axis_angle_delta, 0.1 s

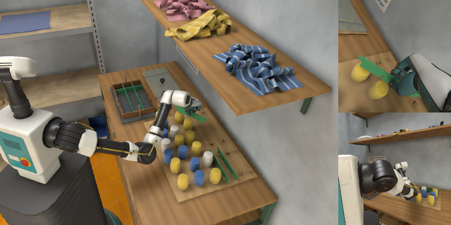R 574 -518 126, 9 -3 -100, 96 -28 9, 0, tips 15 39 122, 23 52 125, 5 52 124, -9 40 60, -20 38 54. Base. Camera -546 -795 1116, 71 26 -65, 34 -94 0

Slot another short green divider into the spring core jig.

position: 2.7 5.3 0.0; rotation: 0.03 -0.05 1.00 7.8; thumb: 0.4 3.0 -1.6; index: -0.4 -1.7 -0.9; middle: 0.0 -1.5 -0.9; ring: 0.0 0.0 0.0; little: 0.0 0.0 0.0
base: 0.0 0.0 0.0
